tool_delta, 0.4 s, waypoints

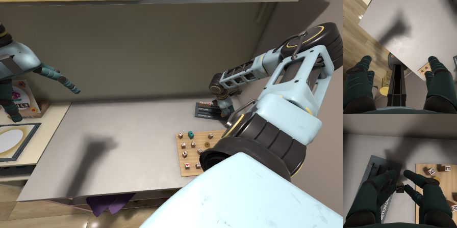R 309 556 502, 47 88 7, 14 0 -99, 14, tips 19 -15 131, 19 15 131, -19 16 131, -19 -16 131. L -320 235 255, 0 100 0, 68 0 74, 112, tips 19 66 131, 19 -66 131, -19 -66 131, -19 66 131. Base. Camera 1460, 0 76 65, 100 0 0

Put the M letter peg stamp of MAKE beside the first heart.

R489400496485499529501i500500500m500496499r500504499 L500500500500500500500 B500500500
